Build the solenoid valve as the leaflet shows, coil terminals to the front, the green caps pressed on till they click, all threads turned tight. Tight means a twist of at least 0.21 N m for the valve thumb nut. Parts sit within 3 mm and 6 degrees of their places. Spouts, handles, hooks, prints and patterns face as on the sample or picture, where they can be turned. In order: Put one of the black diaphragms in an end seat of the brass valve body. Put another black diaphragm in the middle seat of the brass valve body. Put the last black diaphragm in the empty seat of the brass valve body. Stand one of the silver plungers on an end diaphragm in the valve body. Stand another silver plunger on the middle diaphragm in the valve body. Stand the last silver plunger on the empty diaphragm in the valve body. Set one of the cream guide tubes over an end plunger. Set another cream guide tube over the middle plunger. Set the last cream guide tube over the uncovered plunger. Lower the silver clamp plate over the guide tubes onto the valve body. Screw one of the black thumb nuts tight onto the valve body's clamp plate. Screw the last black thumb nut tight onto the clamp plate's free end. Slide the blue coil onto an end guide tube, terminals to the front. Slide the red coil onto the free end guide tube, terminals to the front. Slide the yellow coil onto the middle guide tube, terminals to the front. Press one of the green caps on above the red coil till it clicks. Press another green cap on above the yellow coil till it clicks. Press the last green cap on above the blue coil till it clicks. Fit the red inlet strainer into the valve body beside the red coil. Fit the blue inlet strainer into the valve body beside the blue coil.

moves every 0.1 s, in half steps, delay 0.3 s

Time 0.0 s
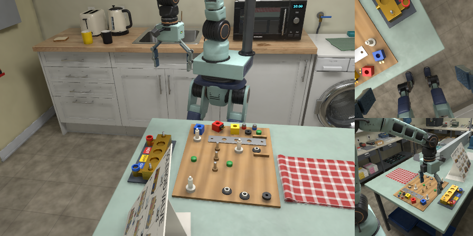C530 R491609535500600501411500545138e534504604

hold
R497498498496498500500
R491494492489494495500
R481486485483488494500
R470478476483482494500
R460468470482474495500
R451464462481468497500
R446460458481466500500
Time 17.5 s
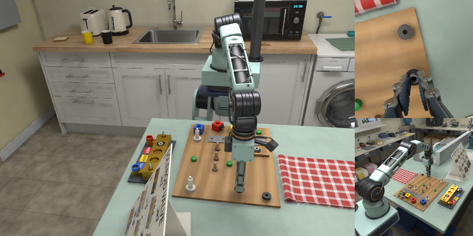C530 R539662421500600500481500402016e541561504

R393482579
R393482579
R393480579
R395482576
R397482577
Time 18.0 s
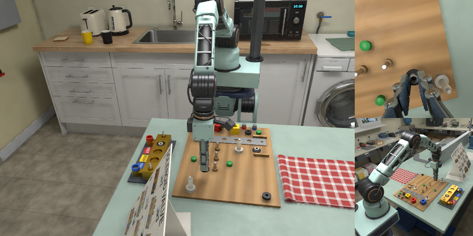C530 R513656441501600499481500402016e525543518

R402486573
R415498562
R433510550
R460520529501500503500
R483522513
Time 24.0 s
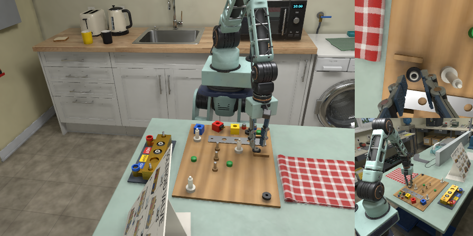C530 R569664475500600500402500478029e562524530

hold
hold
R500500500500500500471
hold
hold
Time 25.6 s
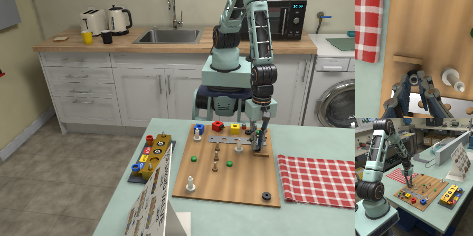C530 R568666475500600500402500478016e562524529

R416462482502488501500
R394482477500484500500
R380498476500480500500
R373500476500480500500
R370502477499480502500
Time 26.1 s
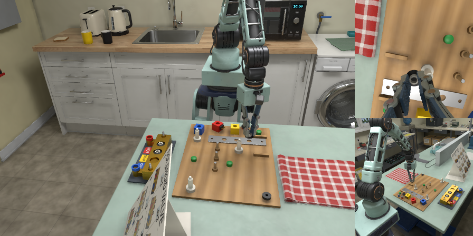C530 R560650474500600500404500473016e555518537

R370502477499480502500
R373504476499480502500
R371502475501478503500
R371502475501478503500e443536478
R374502474499480502500e442540480
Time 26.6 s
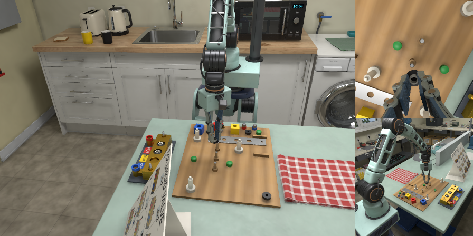C530 R523649467501600500411501454016e539522533

R377502477499480502500
R381506479499482502500
R401514480499484502500
R429524485499488502500
R459526490
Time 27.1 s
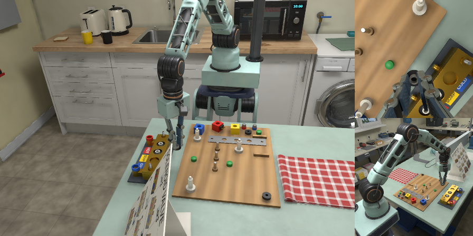C530 R489650460500600501422501438016e522533528

R482524495499498502500
R496514500
R500504500
hold
hold
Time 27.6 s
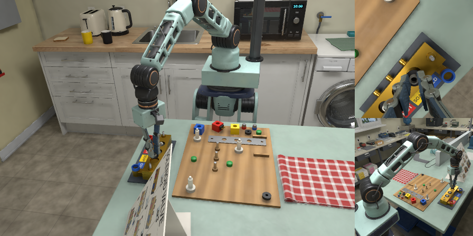C530 R472655457500600501427501431016e512544524

R500508500
R499514502
R499516502
R500516500
R500516500
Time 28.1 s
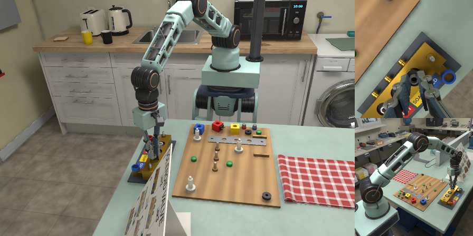C530 R472656457500600501428500431016e512544524

R500514500
R500508500
hold
hold
R500500500498500499510
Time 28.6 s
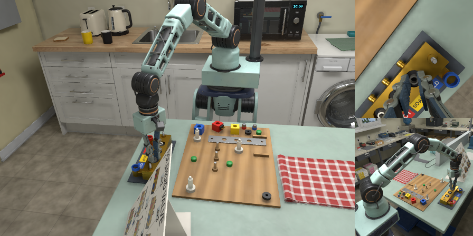C530 R472661457500600501428500431016e511546523

hold
hold
hold
R500498500
R501488498
R511476498500496500496
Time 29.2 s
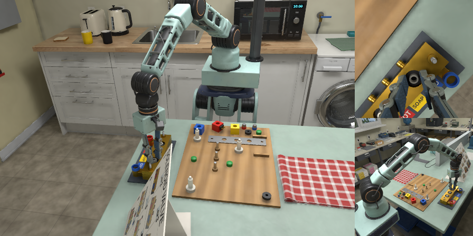C530 R472661457500600500428500431026e510546523

R525468497500490500500
R548472495502484501500
R570480490500478500500
R588488488500472500500
R597492488500468500500
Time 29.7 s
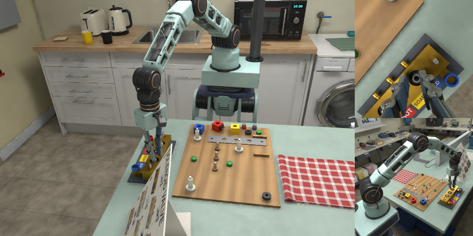C530 R473657457500600500429500429022e512543525

R604494485500466500500
R606494487500466500500
R603494487500466500500
R598496487500468500500
R586504488500472500500
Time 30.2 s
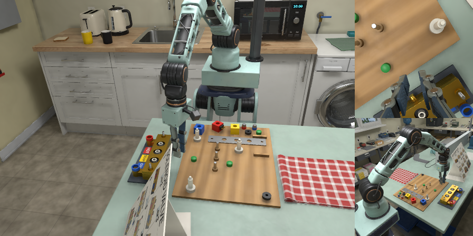C530 R498653454500600500451500413022e522536525

R569514492501478498500
R544522495501484498500
R523526498
R507518500500498500500
R500508500
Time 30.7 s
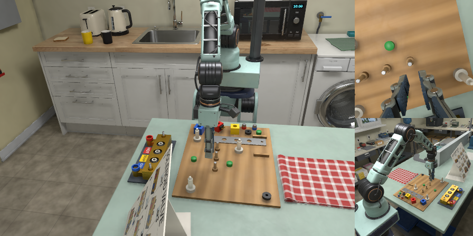C530 R521652451500600500475499403022e531533524

hold
R500500500
hold
R500504500
R500512500
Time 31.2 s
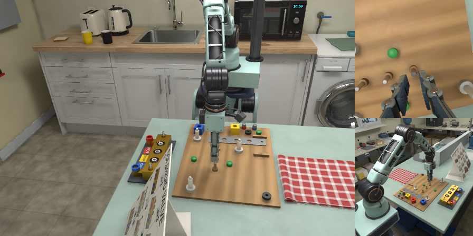C530 R525657450500600500480500402022e532535522

R503522499
R503532499
R500532500
R500522500
R502512501
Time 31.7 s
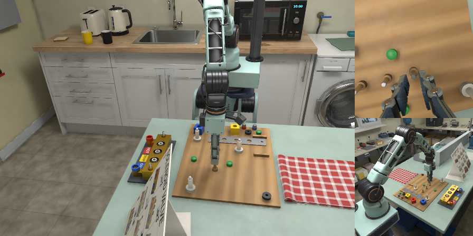C530 R526660450500600500480500402022e532536521

hold
hold
R498500499500500500478
hold
R500500500
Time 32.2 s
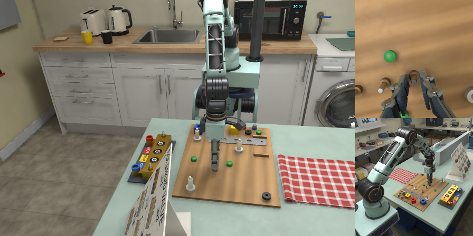C530 R526665450500600500480500402022e531539519

hold
hold
hold
hold
hold
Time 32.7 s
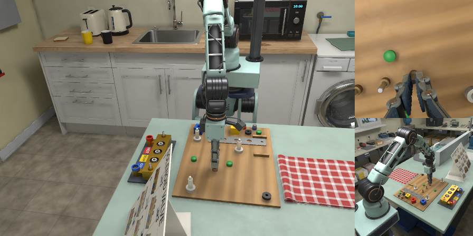C530 R526665450500600500480500402009e531539519

R500488500
R497476501
R487466509
R472462518
R447462535
R427468548
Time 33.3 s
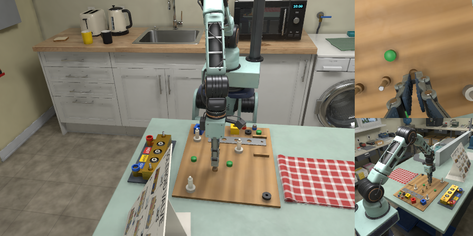C530 R526663450500600500480500402009e531537520

R414476554
R411480557
R410482559e473480539
R411480557
R411482557
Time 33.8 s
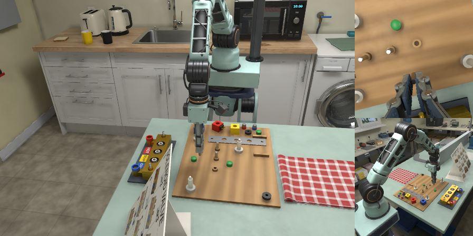C530 R510653460500600499480500402009e525530530

R412486556
R424496549
R437508540
R461518525
R481522512
